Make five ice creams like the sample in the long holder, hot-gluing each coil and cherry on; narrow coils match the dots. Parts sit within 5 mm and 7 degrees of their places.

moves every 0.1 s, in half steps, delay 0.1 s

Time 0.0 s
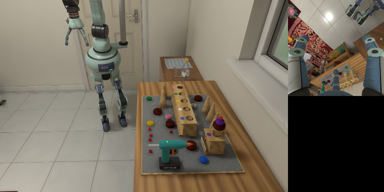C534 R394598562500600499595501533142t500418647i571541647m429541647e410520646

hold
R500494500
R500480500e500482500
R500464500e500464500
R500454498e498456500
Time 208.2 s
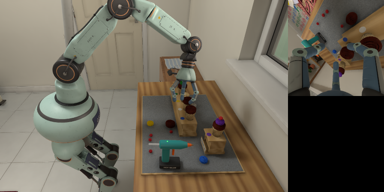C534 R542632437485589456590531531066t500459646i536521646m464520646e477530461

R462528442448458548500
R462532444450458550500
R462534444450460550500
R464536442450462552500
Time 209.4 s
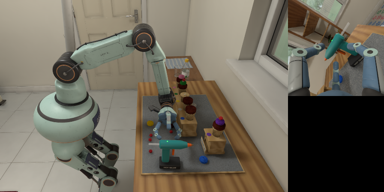C534 R523650401494505400500600505067t500459646i536521646m464520646e498564462

hold
hold
R500502488
R498506472
R496510452
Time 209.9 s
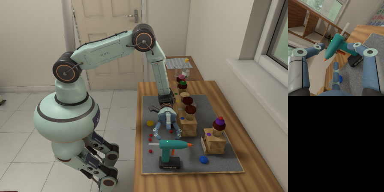C534 R523650400494505400500600505067t500459646i536521646m464520646e498565461

R494512438
R494508448
R498504470500500500500t500504500i496498500m504498500
R500500488
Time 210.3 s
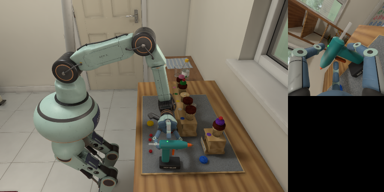C534 R522652388494505400500600505067t500459646i536521646m464520646e499566453

Rt500504500i496498500
Rt500504500i496498500m504498500
Rt500504500i501500500
Rt500504500i501500500m499501500
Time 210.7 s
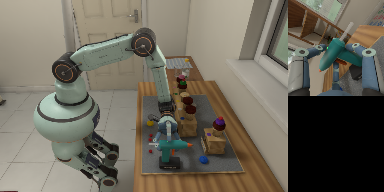C534 R522652387494505400500600505058t500464646i532519646m467519646e499566452

Rt500501500
Rt500502499i495497499m504497499
Rt500504499i491495498m508495498
R500492500
R500478504500498502500t500505499m507497499
R506446518500490512500
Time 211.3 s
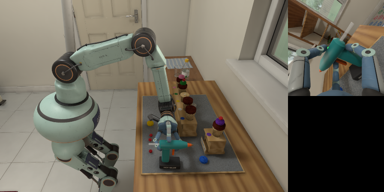C534 R522651387494505400500600505054t500467646i532518646m468518646e498566452

R514420538498478524500t500502500m507496499
R522410562494464536500
R528414582492452548500
R532426592488448552500t500502499
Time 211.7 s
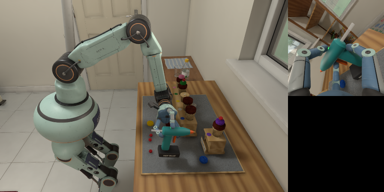C534 R525636395510504401482598502054t500468646i531518646m469518646e492551458

R534436598482446550500
R534460596480452542500
R534482590482458536500m508497498
R524504558488472522500i495495499
